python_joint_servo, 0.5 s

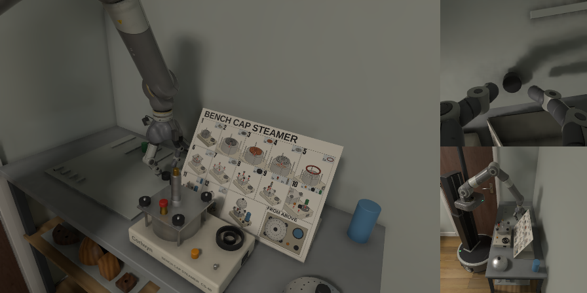R joints -16 48 10 100 -25 35 12, 579 226 859, 4 1 -100, 97 25 4, 42, tips 0 -34 176, 30 124 157, 0 31 178, -30 122 160. Torso joints 833. Base. Camera 282 -511 1342, 51 73 -45, 84 -54 7
arm.servo_j([-0.277, 0.846, 0.176, 1.749, -0.431, 0.616, 0.213])
arm.gripper.move(0.042)
arm.move_thumb(0.000, -0.034, 0.176)
arm.move_index(0.030, 0.124, 0.157)
arm.move_middle(0.000, 0.031, 0.178)
arm.move_ring(-0.030, 0.122, 0.160)
torso.move(0.833)
base.move(0.000, 0.000, 0.000)

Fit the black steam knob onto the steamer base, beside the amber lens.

arm.servo_j([-0.285, 0.886, 0.165, 1.738, -0.429, 0.578, 0.230])
arm.move_thumb(0.000, -0.035, 0.176)
arm.move_index(0.030, 0.125, 0.158)
arm.move_middle(0.000, 0.032, 0.178)
arm.move_ring(-0.030, 0.126, 0.156)
